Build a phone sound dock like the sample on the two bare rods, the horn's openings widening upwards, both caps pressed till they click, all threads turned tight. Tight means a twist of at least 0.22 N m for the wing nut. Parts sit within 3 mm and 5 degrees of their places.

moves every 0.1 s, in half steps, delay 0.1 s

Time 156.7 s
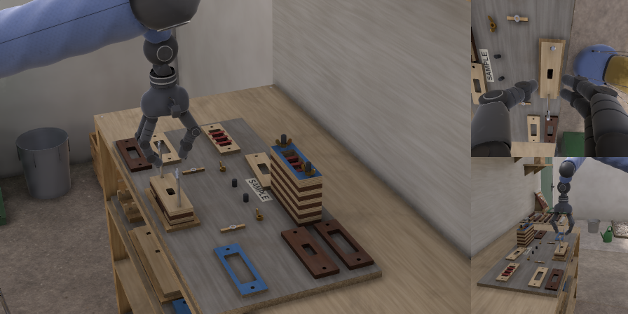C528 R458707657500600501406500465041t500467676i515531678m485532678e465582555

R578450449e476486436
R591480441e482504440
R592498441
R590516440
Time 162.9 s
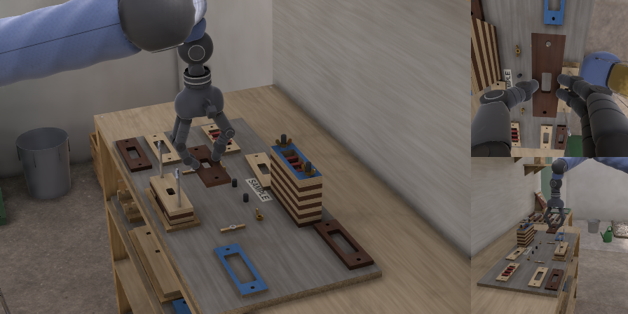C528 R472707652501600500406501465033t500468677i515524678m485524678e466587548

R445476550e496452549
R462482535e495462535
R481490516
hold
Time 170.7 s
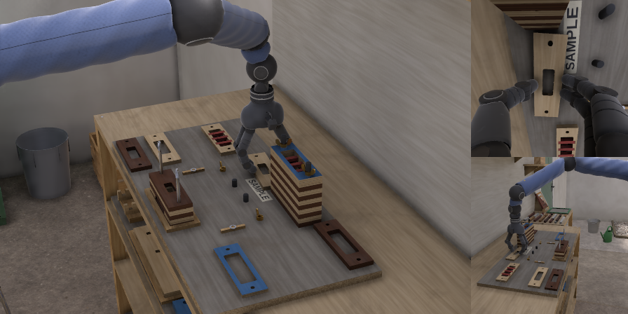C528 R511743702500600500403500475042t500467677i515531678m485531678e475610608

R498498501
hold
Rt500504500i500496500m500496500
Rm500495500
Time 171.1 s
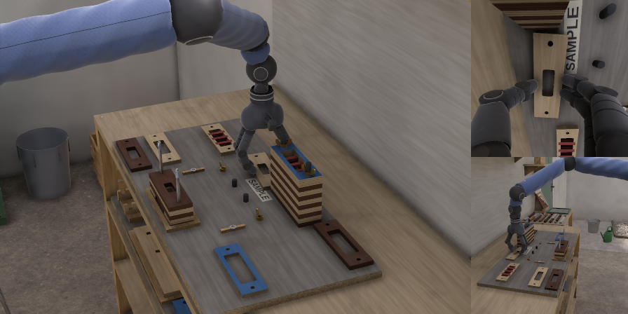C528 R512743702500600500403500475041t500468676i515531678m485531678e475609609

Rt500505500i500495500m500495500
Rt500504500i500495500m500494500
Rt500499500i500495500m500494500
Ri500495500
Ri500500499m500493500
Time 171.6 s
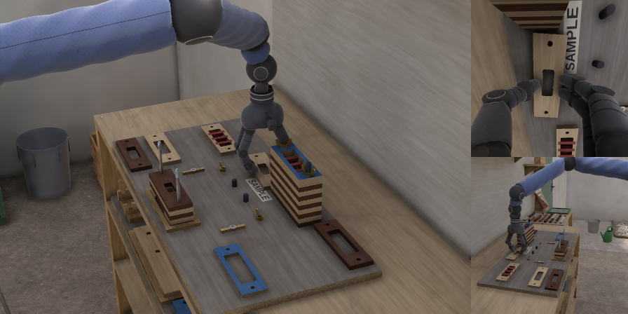C528 R511743702500600500403500475034t500470677i515526678m485526679e475609609

Rt500501500i500499500m500499500
Rt500512497i500493498m500492497
Rt500522493i500485495m500484494
Rt500529488i500479492m500478491
Rm500478492
hold
Rt500529489
hold
R496496502
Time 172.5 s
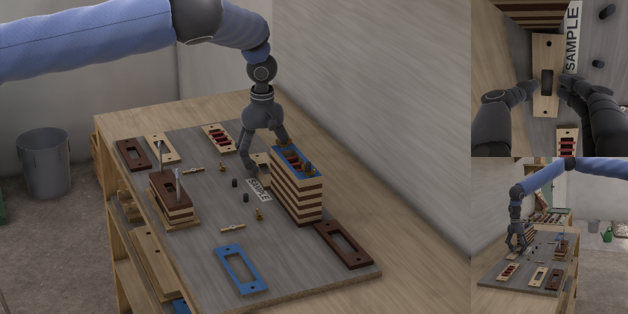C528 R512743702500600500403500475033t500469677i515525678m485525678e475609609

R490476502
R481452506
R450438514500498500500
R419440518500496500500
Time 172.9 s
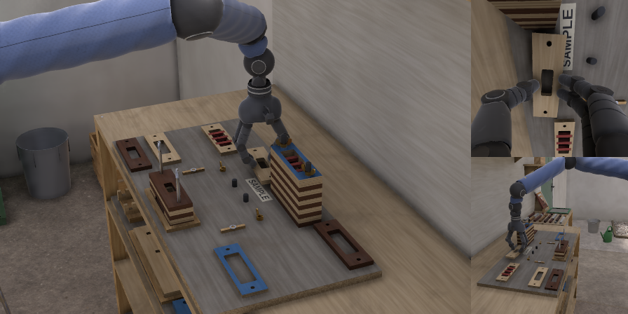C528 R507735703500600500403500474033t500469677i515525678m485525679e474604607

R401442506500494500500e494460485
R403442485e494458470
R411442461500496500500e496460448
R421446439499496503500e497468430
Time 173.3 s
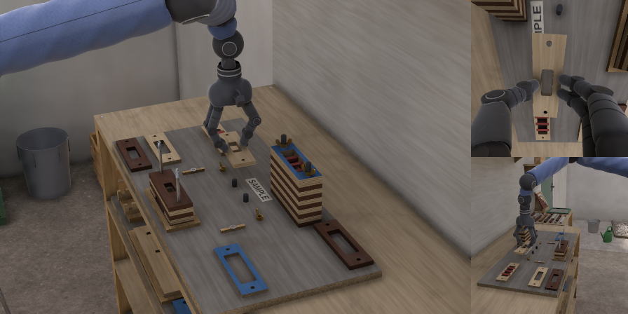C528 R488724700501600501404502471033t500469677i515525678m485525679e473595599

R432448422499496503500e495466418
R437450415499496503500e492468412
R439448415499494503500e489468409
R439450415e486472413
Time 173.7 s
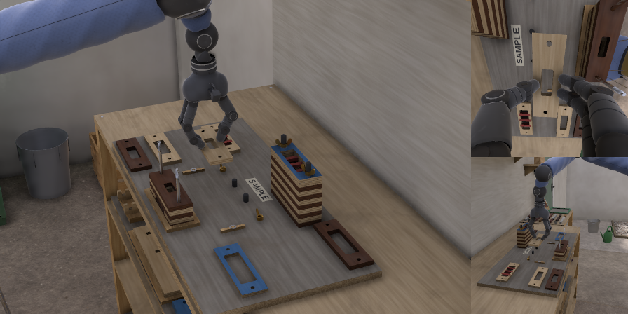C528 R475713683501600501405502468033t500469677i515525678m485525679e471587581

R441452418499496503500e483474416
R445456423499496503500e482478419
R456464440e485484437
R471476460499498503500e489492457
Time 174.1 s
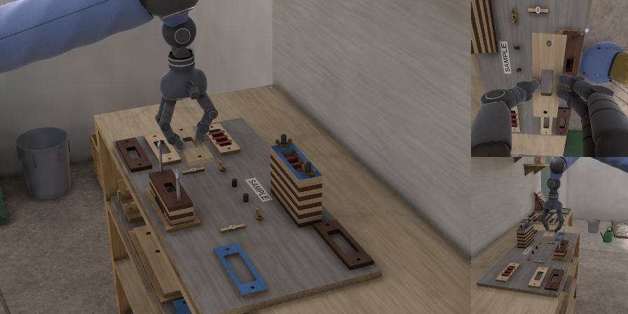C528 R464705668501600502406501466033t500469677i515525678m485525679e467581564

R484488483
hold
R498496501
R498496501498500501500
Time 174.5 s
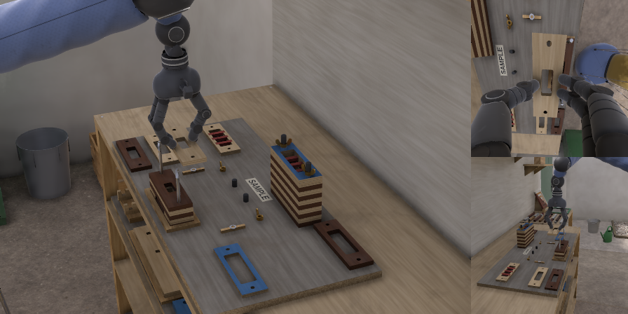C528 R462704665500600501406500465033t500469677i515525678m485525679e466581562

R492496497
R471498486
R453500474
R452500472
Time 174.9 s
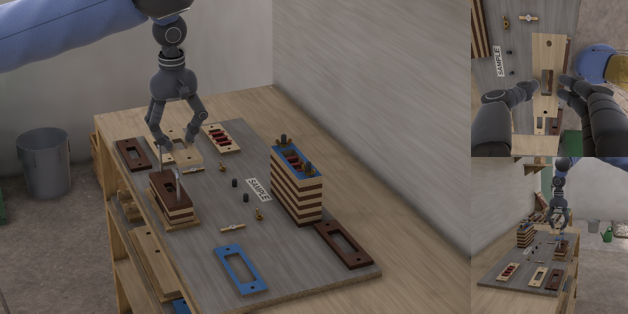C528 R458704662500600501406500465033t500469677i515525678m485525679e466581559

R464500480
R480502493
R494504500
R499504503
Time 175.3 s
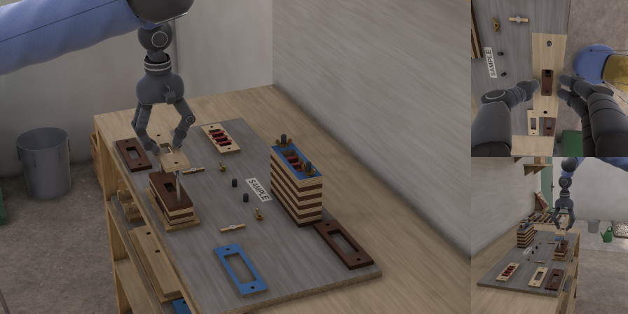C528 R453704660500600501406500465033t500469677i515525678m485525679e466582558

R498504501
R496506500e501504497
R496506500e501504497
R496502502
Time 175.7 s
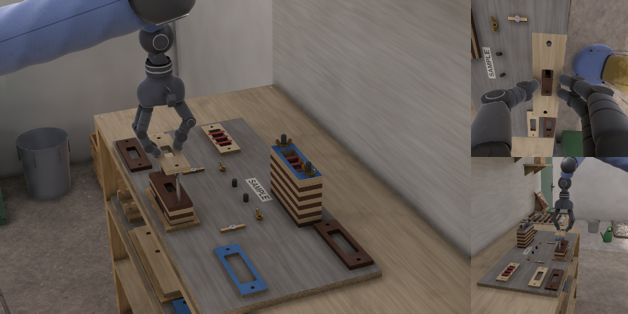C528 R453706659500600501406500465033t500469677i515525678m485525679e466582558

hold
hold
R498502501501500502500
R500506500502500506500
R502510499503500507500
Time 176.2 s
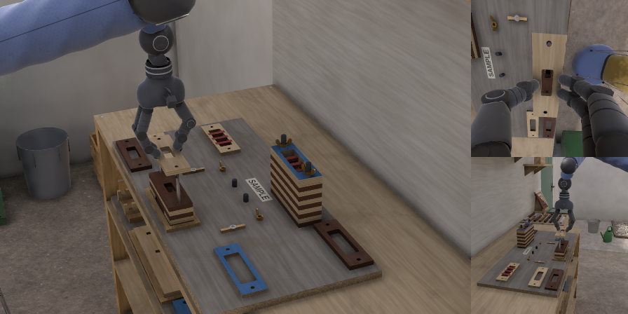C528 R453707659498600501406499465033t500469677i515525678m485525679e466583557

R502512499504500505500
R500516500503500503500
R498520501
R498524501499500498500
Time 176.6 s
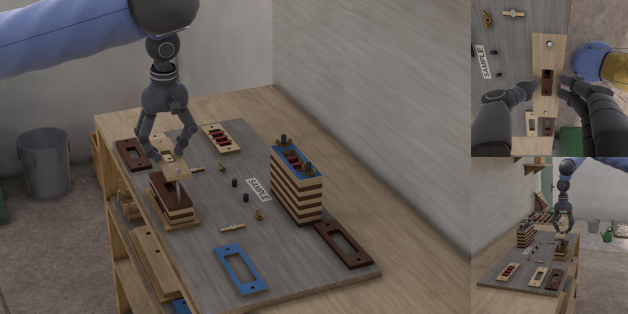C528 R454710659495600504406496465033t500469677i515525678m485525679e467587555

R496528502496500495500
R494540502495500493500e512516523
R493552503497500493500e512522530
R494552502498500494500
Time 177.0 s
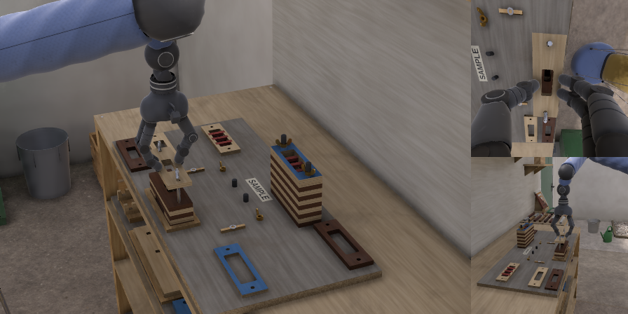C528 R453718659498600502406498465033t500469677i515525678m485525679e469591560

R496542502
R498528501
R496518502
R496506502
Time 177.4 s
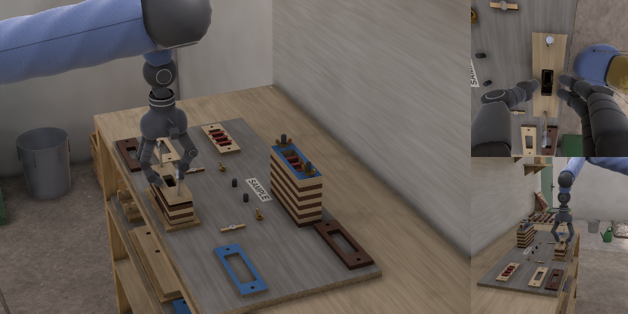C528 R453727659499600501406499465033t500469677i515525678m485525679e471595562

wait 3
R498500501t500526490i500481493m500480492
Rt500515495i500491497m500490496
Rt500503499i500502500m500502499
Rt500498500i500506500m500506500
Rt500497500i500506500m500506500
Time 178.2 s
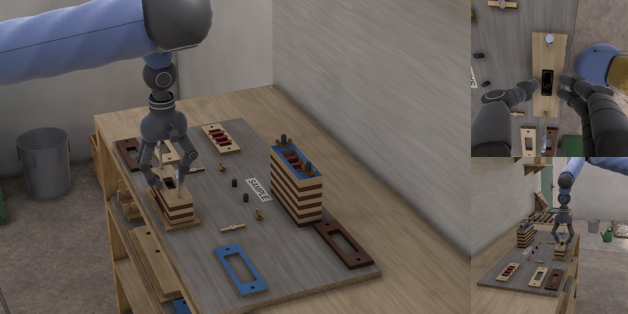C528 R453728660499600501406500465034t500470676i515526678m485526678e471595562

Ri500507500
Rt500497500i500503500
hold
Rt500498500i500499500
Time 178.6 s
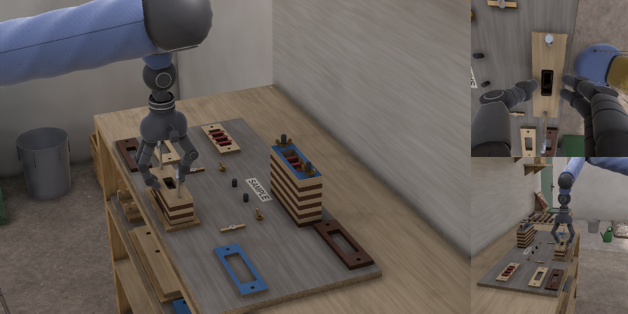C528 R453728659499600501406500465042t500467676i515532678m485532678e471596562

Rt500498501
R496484502
R496460502
R493434509t500501500
R488414524e485446506
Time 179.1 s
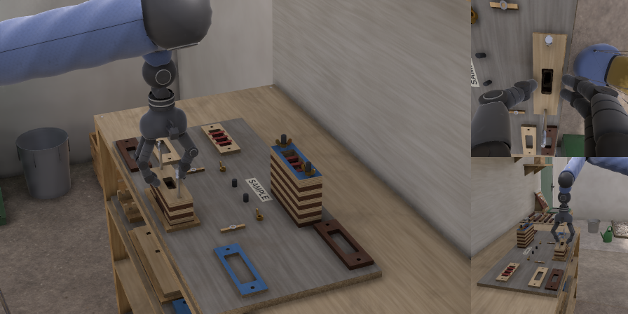C528 R453723660499600501406500465043t500465677i515532678m485532678e470591561

R477416548e488444535
R466434575e495456567
R458462593e503478592
R455484601e505492604
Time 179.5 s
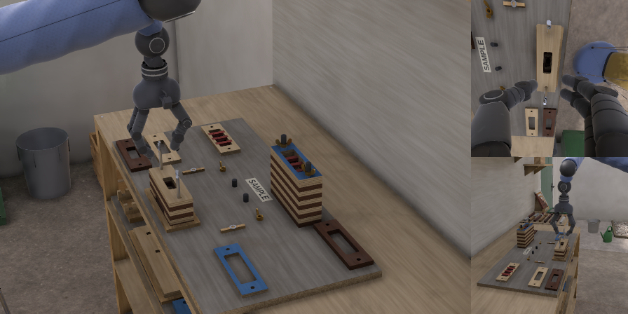C528 R448708671500600501406500465042t500467677i515532678m485532678e468581574

R453504601e506504610
R454518599
R455530596500500500500
R456538594
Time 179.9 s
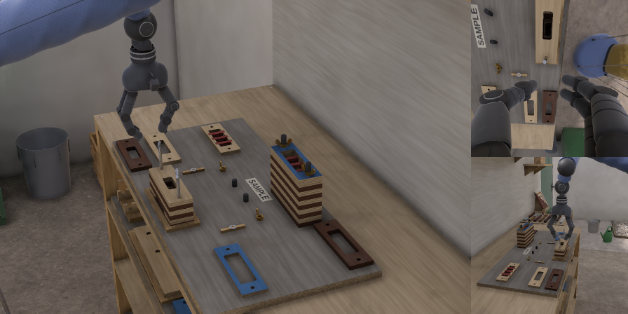C528 R439710692499600500406499465042t500467677i515532678m485532678e469583599

R456542594e494532608
R458542593
R458542593501500497500
R457542591
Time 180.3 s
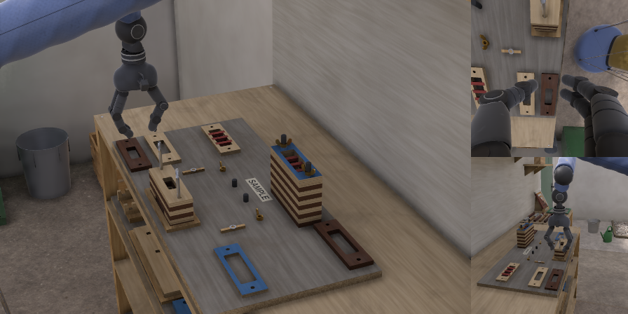C528 R430719711499600499406499465042t500467677i515532678m485532678e467590622

R459546586
R466552575e482542583
R476554553
R486546525
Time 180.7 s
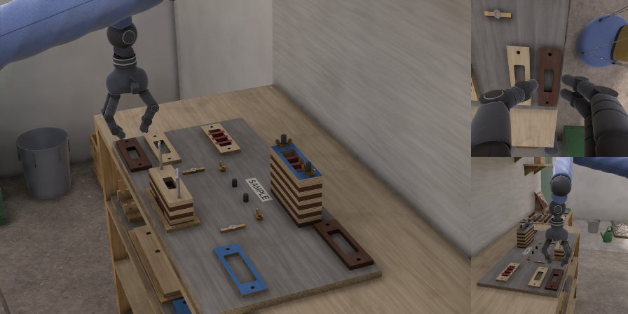C528 R423729728500600499406500465042t500467677i515532678m485532678e463598640

R496532506
R499514498
hold
hold
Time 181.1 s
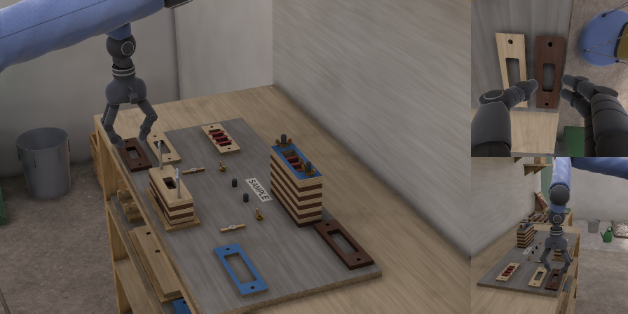C528 R422735730500600500406500465042t500467677i515532678m485532678e464602641

hold
R498518501
R498536501
R497538499
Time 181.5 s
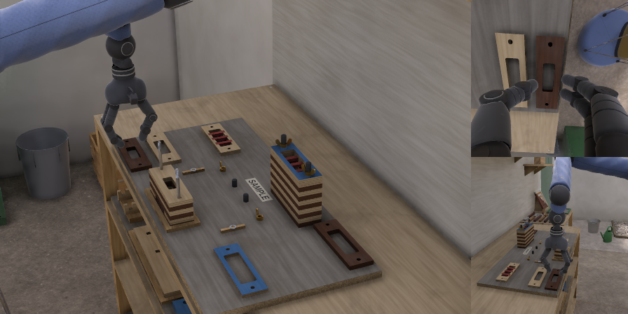C528 R422738730500600500406500465042t500467677i515532678m485532678e464605642

R498526501
R496512502500500500500
hold
hold
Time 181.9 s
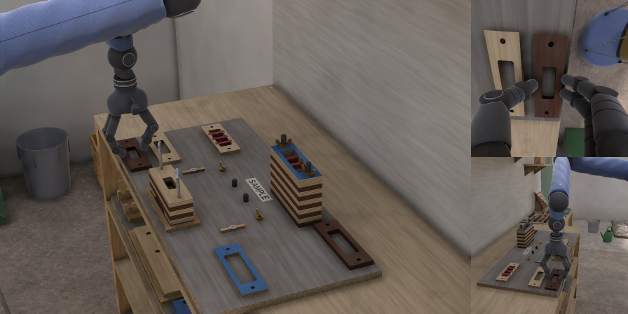C528 R422743730500600500406500465042t500467677i515532678m485532678e464607642

Rt500501500
Rt500505500i500496500m500495500
Rt500506500
Rt500506500i500496500m500495500
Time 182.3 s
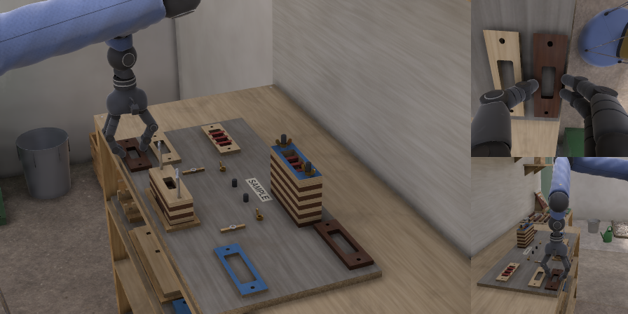C528 R422743730500600500406500465036t500470677i515529678m485529678e464607642

Rt500506500i500496500m500494500
Rt500501500i500496501
R498500501i500501500m500494499
Rt500508497i500496498m500495498
Rt500518494i500489496m500488496
Rt500528489i500481494m500480493
Rt500530488i500479493m500477492
